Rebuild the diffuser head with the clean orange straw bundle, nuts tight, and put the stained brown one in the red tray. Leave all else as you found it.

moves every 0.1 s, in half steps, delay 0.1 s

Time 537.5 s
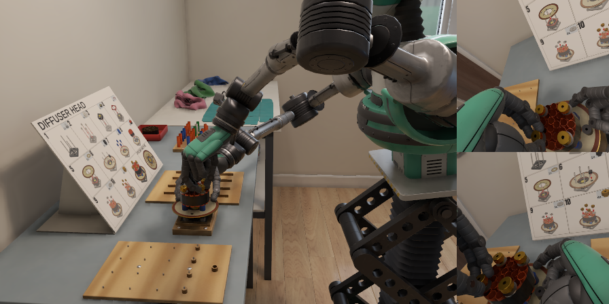C520 R478604461492549413400499509047t517505624i514589625m506544574r490540566l479539559e557579568 L482591450501600500596499529007t516465624i524443625m506443624r490457556l478458551e536509384

L500498497502608501500
L497498497502598501500
Rt499500500 L497500497503586503500
Ri498500500 L496498499503578503500
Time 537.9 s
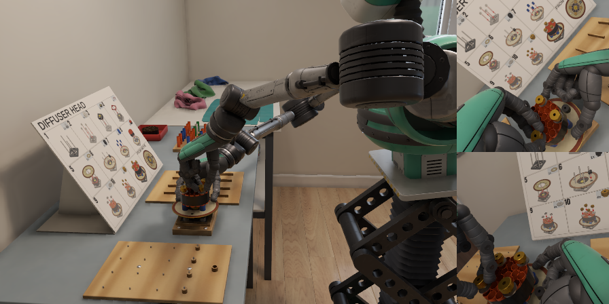C520 R478604461491549413400499509047t517504624i515588626m506544574r490540566l479539559e557580568 L482591450501600499589498454007t516464624i524443625m506442624r490457556l478458551e545518368

Re502500501 L496498499502576501500e500542487
Ri498500499 L494500500503580500500e490566494
L497500500503582500500e481574504
Rt499500500 L497500500503588500500
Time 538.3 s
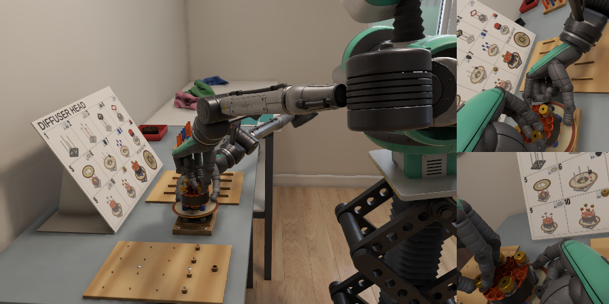C520 R478604461491549413400499509047t518505624i515589626m506544574r490540566l479539559e557580569 L482591450500600499544499410007t516465624i524443625m506443624r490457556l478458551e544530366

L497500500500600500500
Ri499500500 L497502503500614500500
L497502503501622498500e435516586
L499502504501624498500
